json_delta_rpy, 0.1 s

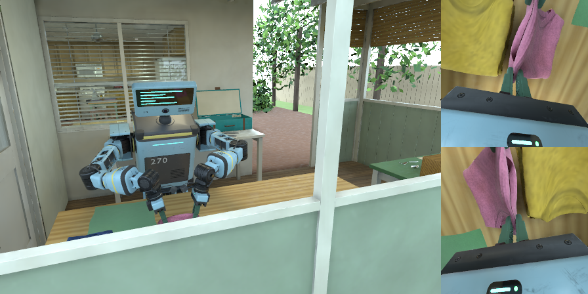R 565 -99 901, 1 26 -97, 100 -4 0, 8. L 575 33 903, -1 -26 -97, -100 3 0, 8. Base. Camera 1733 -241 1547, -91 32 -26, 33 94 -2

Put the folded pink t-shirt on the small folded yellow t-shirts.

{"right": {"position": {"x": 4.4, "y": -0.1, "z": 3.5}}, "left": {"position": {"x": 4.6, "y": 0.0, "z": 3.4}}}
